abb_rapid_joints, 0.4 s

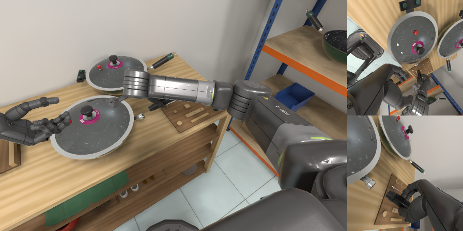R joints 66 24 -73 95 24 -107 56, 520 -161 155, -8 -45 -89, 99 -16 -1, 23, tips 16 27 124, 24 65 125, 6 64 125, -10 42 56, -22 42 51. L joints 48 59 -39 113 105 -65 145, 445 133 307, 25 -97 0, 0 0 100, 44, tips 15 -18 124, 24 -76 125, 7 -76 125, -10 -40 66, -22 -39 60. Torso joints 386. Base. Head -22 50. Camera 64 -27 633, 60 -24 -77, -38 -93 0
T_ROB_R: MoveAbsJ [65.6,24.2,-73.5,95.1,24.1,-107.1,56.3], vmax, fine, tool0;
T_ROB_R: g_MoveTo 23.0;
T_ROB_R: Set_thumb [15.6,26.6,123.9];
T_ROB_R: Set_index [24.0,64.7,124.9];
T_ROB_R: Set_middle [6.1,64.5,125.2];
T_ROB_R: Set_ring [-9.9,42.0,56.2];
T_ROB_R: Set_little [-21.7,41.8,50.9];
T_ROB_L: MoveAbsJ [48.2,58.6,-39.5,112.7,104.7,-64.5,144.7], vmax, fine, tool0;
T_ROB_L: g_MoveTo 43.9;
T_ROB_L: Set_thumb [14.8,-17.6,124.2];
T_ROB_L: Set_index [23.7,-76.4,125.0];
T_ROB_L: Set_middle [6.6,-76.4,125.0];
T_ROB_L: Set_ring [-9.7,-39.8,65.9];
T_ROB_L: Set_little [-21.7,-38.6,59.6];
Set_torso [385.6];
Set_base [0.0,0.0,0.0];
Set_head [-22.0,49.9];

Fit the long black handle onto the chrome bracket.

T_ROB_R: MoveAbsJ [63.9,20.9,-75.1,92.3,21.2,-107.5,58.3], vmax, fine, tool0;
T_ROB_R: g_MoveTo 8.5;
T_ROB_R: Set_thumb [17.9,53.4,114.3];
T_ROB_R: Set_index [21.6,51.6,120.4];
T_ROB_R: Set_middle [5.1,49.6,118.6];
T_ROB_R: Set_ring [-10.4,41.5,56.8];
T_ROB_R: Set_little [-21.3,41.8,50.8];
T_ROB_L: MoveAbsJ [48.2,58.6,-39.5,112.7,104.6,-64.5,144.8], vmax, fine, tool0;
T_ROB_L: g_MoveTo 43.7;
T_ROB_L: Set_thumb [14.8,-17.1,124.3];
T_ROB_L: Set_index [23.7,-76.6,125.0];
T_ROB_L: Set_middle [6.6,-76.3,125.0];
T_ROB_L: Set_ring [-9.7,-39.9,66.0];
T_ROB_L: Set_little [-21.5,-38.6,59.6];
Set_base [0.0,0.1,0.0];
